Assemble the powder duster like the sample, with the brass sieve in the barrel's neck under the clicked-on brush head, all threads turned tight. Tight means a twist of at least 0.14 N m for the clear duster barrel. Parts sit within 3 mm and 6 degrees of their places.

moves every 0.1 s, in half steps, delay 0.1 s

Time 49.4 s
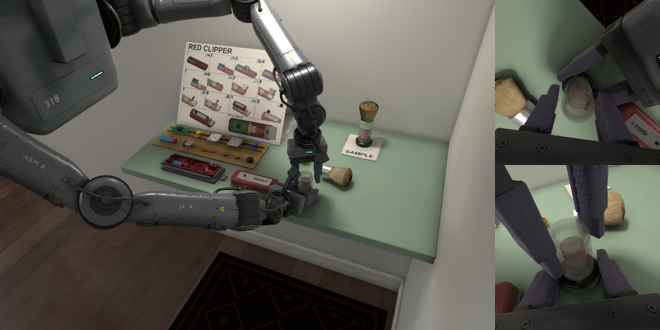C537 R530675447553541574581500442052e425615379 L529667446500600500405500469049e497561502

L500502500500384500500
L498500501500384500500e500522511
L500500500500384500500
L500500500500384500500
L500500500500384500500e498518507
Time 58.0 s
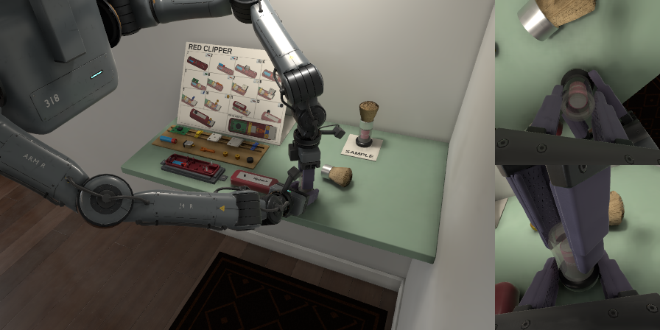C537 R530676447553541574581500442052e425615379 L528667446499600500502500400040e497559501

L502500499499610498500
L502500499499608498500e499498498
L502500499499598498500e502506506
Re500498500 L502500499499584498500
L502500499497570499500e499500503
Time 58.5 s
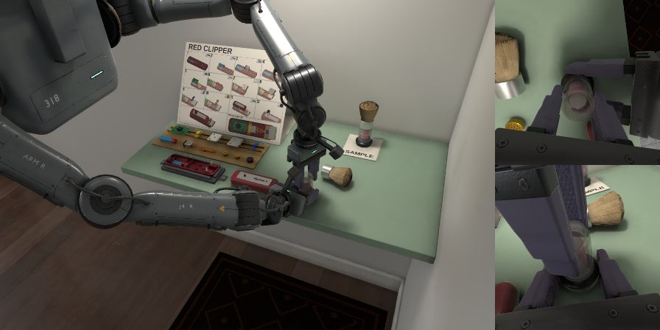C537 R530675447553541574581500441052e425615379 L528667446499600500412500452040e496559500

L501500497497560499500e500504506
L499500498499546498500
L500500500500534500500
L501500502500524500500
L501500502502516499500
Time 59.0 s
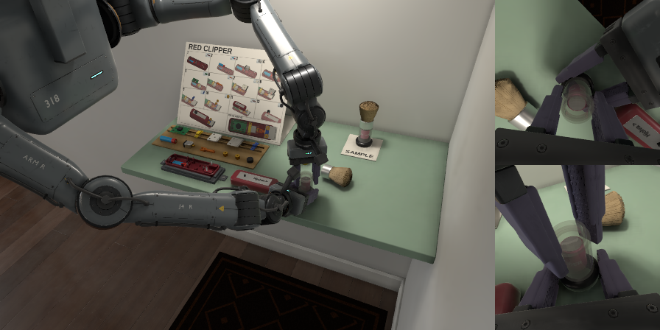C537 R530675448554541574581500441052e425616378 L529668445500600499400500493040e496559500

L501500504502510499500
L501500504500508500500
hold
hold
R499500496500498500518 L501500502502502499516
